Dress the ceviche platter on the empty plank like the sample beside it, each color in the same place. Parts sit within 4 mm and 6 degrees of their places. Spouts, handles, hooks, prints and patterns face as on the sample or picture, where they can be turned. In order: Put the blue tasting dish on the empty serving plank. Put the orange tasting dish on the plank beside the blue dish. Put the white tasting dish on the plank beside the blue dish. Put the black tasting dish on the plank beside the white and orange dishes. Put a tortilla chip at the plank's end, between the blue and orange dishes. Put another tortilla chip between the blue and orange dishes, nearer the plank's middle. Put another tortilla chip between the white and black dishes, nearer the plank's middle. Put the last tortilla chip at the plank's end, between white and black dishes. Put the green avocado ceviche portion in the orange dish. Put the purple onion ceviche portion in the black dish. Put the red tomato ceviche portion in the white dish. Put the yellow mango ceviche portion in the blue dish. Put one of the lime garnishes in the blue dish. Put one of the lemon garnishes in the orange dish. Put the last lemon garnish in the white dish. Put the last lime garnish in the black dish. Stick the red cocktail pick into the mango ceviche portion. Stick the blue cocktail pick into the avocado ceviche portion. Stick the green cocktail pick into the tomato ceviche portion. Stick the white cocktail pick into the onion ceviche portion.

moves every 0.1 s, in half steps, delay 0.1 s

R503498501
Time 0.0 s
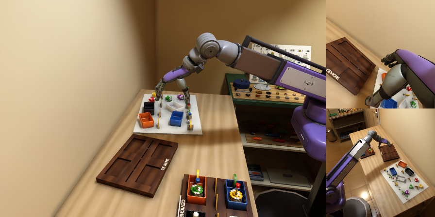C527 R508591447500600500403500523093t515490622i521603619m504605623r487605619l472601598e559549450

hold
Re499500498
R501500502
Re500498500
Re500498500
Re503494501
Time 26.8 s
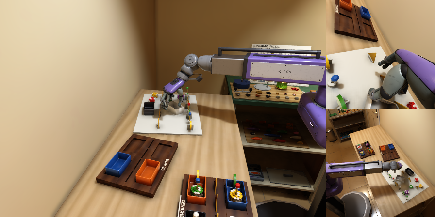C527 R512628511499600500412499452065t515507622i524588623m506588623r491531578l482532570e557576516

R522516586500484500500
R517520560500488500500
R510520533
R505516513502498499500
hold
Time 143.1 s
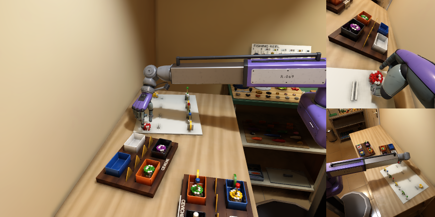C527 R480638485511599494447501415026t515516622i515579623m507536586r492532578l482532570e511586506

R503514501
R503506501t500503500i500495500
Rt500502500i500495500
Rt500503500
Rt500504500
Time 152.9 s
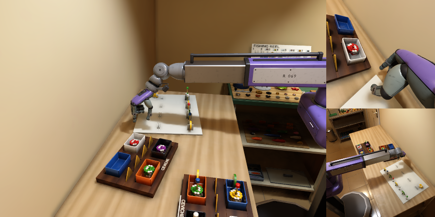C527 R475629480503599490404500472026t515517622i515578623m507536587r492531578l482532570e524577491

R512498575503540501500
R512498575503540501500
R513498573504540500500
R513498573504540500500
R513496571502540499500
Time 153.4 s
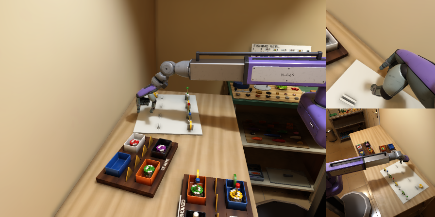C527 R478629500499600492400500508026t515517622i515578623m507536587r492531578l482532570e531577499

R513498571502540499500
R512498573504540498500
R512498573504540498500
R511498571504540498500
R513498573504540498500
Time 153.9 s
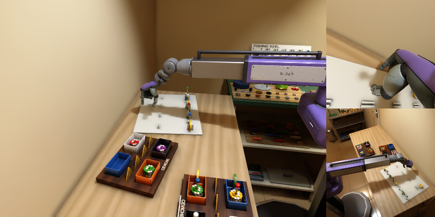C527 R481629519498600494409501542026t515517622i515579623m507536587r492531578l482532570e533577505

R512498575504540498500
R512498575504540498500
R512498573504540498500
R512498575504540498500
R512500580504540498500
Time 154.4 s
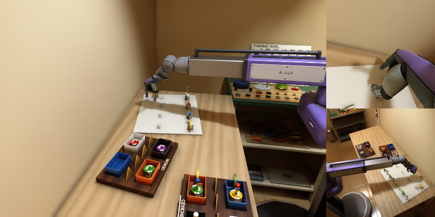C527 R484629538497600497430500572026t515517622i515579623m507536587r492531578l482532570e531577513

R513500581501540497500
R513502581501540497500
R513504586503540497500
R513508586503538497500
R514512585501536497500
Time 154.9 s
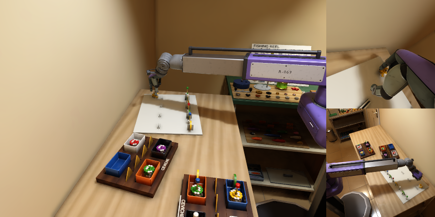C527 R486630560498600499460500592026t515517622i515579623m507536587r492531578l482532570e525578525

R512518575501532497500
R509520551502522499500
R504520524502510499500
R503510507
hold
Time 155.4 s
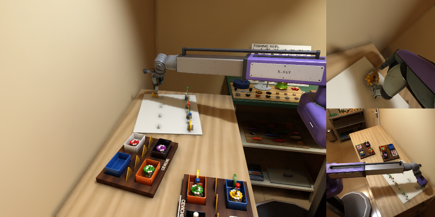C527 R489635575500600500482500598026t515517622i515579623m507536587r492531578l482532570e520582537

hold
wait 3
R501498497
hold
hold
hold
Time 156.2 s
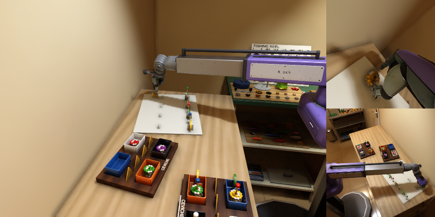C527 R489635576500600500482500598026t515517622i515579623m507536587r492531578l482532570e520583537

R501506497500502500500
R498514496500504500500
R498520496500504500500
R502522499t500503500i500505500
R502520499t500506500i500501500
R502514499i500497500
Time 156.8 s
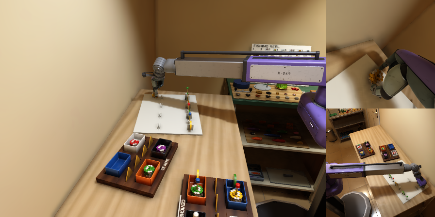C527 R488639575500600500484500599026t515517622i515579623m507536587r492531578l482532570e518586536

R502508499t500504500i500492500
Rt500503500
Ri500494500
Rt500501499i500492499
Rt501506499i501488499m500499497r500499497l501500498
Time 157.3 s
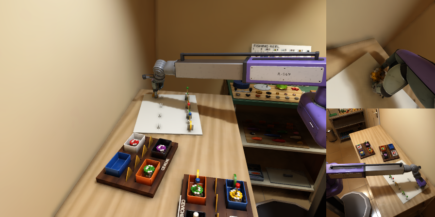C527 R488642575500600500484500599017t515523622i515574623m507536587r492531578l482532570e518588536

Rt501508498m500498496r500499496l502499496
Rt501510498m500498496r500499496
R502492499t500509498m500498496r500499496l502499496
R503482497t500506499i501493499m500498496r500499496l501499496
R505474481500494500500t500504499i501495499m500498496r500499496
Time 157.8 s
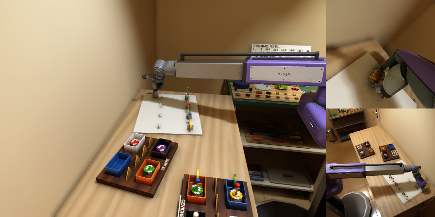C527 R488641575500600500484500599014t515523622i515570623m507534582r492530574l483531566e518588536

R510470457500484500500t500503499m500500497r500499496l500501499
R516472435501474502500i500496500m500501499r499500498l500501501
R520478420498466501500t500509498i500493499l500501502
R520486415498462501500t501512498i501491499m500500497r500500497l501500499
R520492415500462500500t500510498m500499496r500499496l501500497
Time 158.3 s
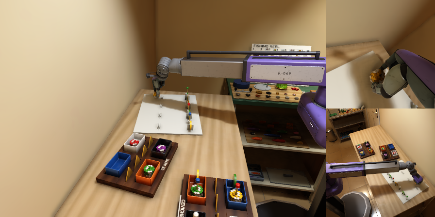C527 R491635563500600500468500595015t515522622i515570623m507534579r492529571l483531563e526583527

R520496420500462500500i501492499m500499496
R519496422498462501500t500506499i501492499m500499497r500500496
R518496425498462501500t500504499i500494499m500500499r500501498l500500501
R519496427500462500500t500503500i500495500m500500502r500501500l500500503
R519498427500462500500t500503500i500496500m500501504r500501502l500500504
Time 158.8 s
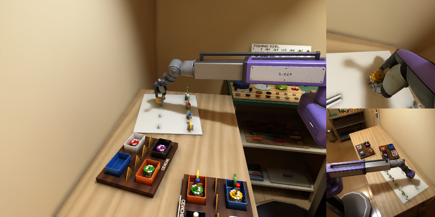C527 R495634542500600500438500578013t515523622i515570623m507533574r492529567l483531559e539582512

R519498427498462501500t500506499i501495500m500501504r499500503l501500504
R517498428498462501500t500504499i501496500m500501503
R517498428498462501500t500503499m500501503r500500502l501501503
R517498428497462499500l500501503
R517498428497462499500t500502500i500498500m499501503r500501502l500501503
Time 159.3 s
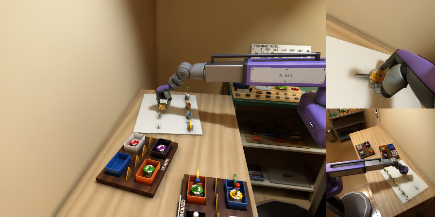C527 R500635523500600501415499553015t515522622i515570623m507534579r492529571l483531563e549582502

R518500425498462501500m499501503l500501503
R519500422498462501500r499500502
R520502420500462500500m500501502l500500503
R520506415500462500500t501503499r500500501
R519512418497464499500m500500502
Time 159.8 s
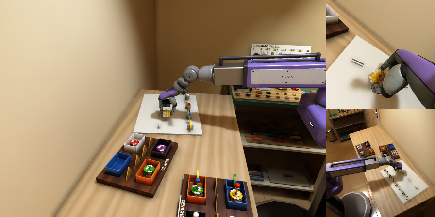C527 R504635503500600501402500521017t515521623i515569623m506535583r491530575l482532567e556582493

R518516425497468499500l501501501
R515520444497476499500m500500501
R509520466498486501500r500500501
R503518488498494501500t500502500l500500501
R501514497
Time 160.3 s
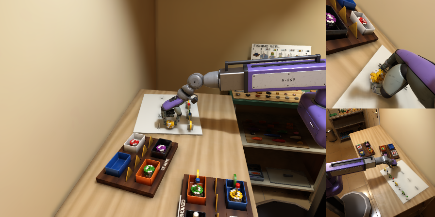C527 R508639486500600500400500497017t515521622i515570623m506535585r492531576l482532568e560585484

R501508502
R503504501m500500501
Rt500501500i500499500
Rt500499500i500499500m500500499
Ri500501500m500500499
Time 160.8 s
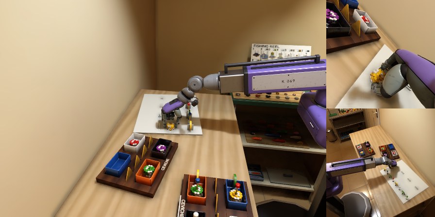C527 R508642485500600500400500496018t515520622i515570623m506535585r492531577l482532569e560587484

Rt500499500
Rt500499500i500502500
Rt500498500i500502500
Rt500495500i500505500
Rt500495500i500508500m500500501l500500501
Rt500497500m500501502r500501501l500501501
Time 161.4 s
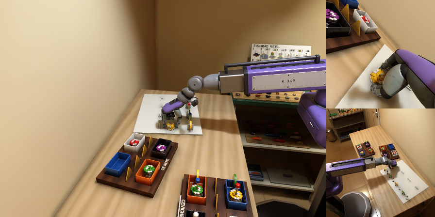C527 R508642485500600500400500496025t515515622i515575623m506535584r492531577l482532569e560587484

Rt500500499l500501502
Rt500502500i500501500
Rt500502500
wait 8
R501498502
hold
hold
hold
hold
hold
R503488501
R503478501
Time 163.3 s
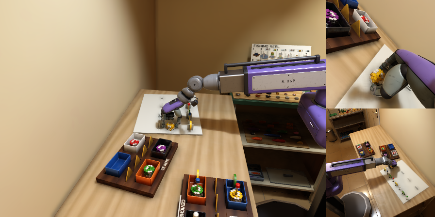C527 R508642486500600500400500496026t515517622i515579623m506536586r492532578l482532570e560587485

R503474501500506500500
R501476502500512500500
R501484502500522500500
R500490500500532500500
R502494499500538500500
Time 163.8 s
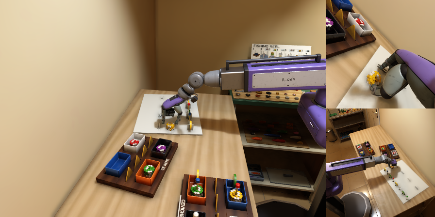C527 R508637486500600500400500504026t515517622i515579623m506536586r492532578l482532570e560583483

R503496501500540500500
R503498501500538500500
R501496502500538500500
R500496500502538499500
R500496500502540499500
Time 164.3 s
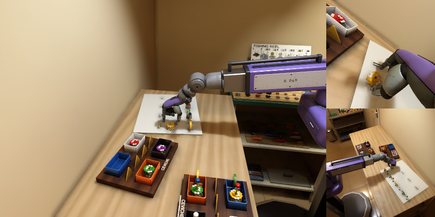C527 R508636486500600499407500538026t515517622i515579623m506536586r492532578l482532570e560582475

R503498501500540500500
R503498501500538500500
R503498501500538500500
R500496500500538500500
R500496500500538500500
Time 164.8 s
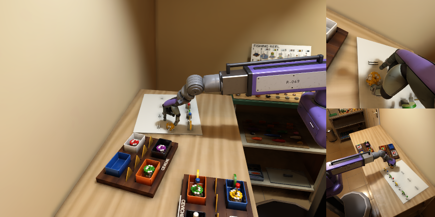C527 R508636486500600500426500567026t515517622i515579623m506536586r492532578l482532570e556582468

R500498500500538500500
R503498501500540500500
R503498503500540500500
R503496501502538499500
R500498500499538498500
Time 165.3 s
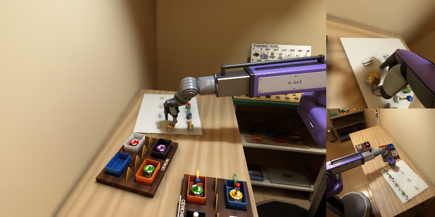C527 R508635486499600500457500590026t515517622i515579623m506536586r492532578l482532570e548582461

R501498502499538498500
R503498501500538500500
R503496501500536500500
R503496501500536500500
R501496502500538500500
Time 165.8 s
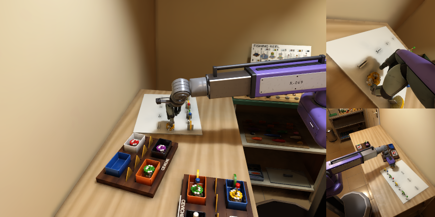C527 R508635486499600500486500599026t515517622i515579623m506536586r492532578l482532570e541582459

R501496502500538500500
R503496501499536498500
R503498501499536498500
R503498501500536500500
R503498501500538500500
